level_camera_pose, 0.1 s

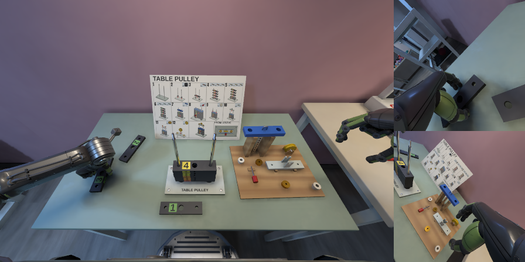R 398 300 211, -1 100 0, -41 -1 91, 52, tips 15 13 124, 24 80 125, 7 81 125, -10 40 66, -21 39 60. L -395 569 278, -1 100 -3, 98 1 -18, 56, tips 15 -12 125, 24 -82 125, 6 -83 125, -10 -40 66, -21 -39 60. Base. Head 0 49. Camera 584, 0 75 66, 100 0 0
R599575303499600500459499591052t500500500i500500500m500500500r500500500l500500500 L401642319499600497598501482056t500500500i500500500m500500500r500500500l500500500 B500500500 E500500

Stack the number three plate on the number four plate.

Rt500499500m500501500r500500499 L401643319499600496598501482050t500495500i500505500m500505500
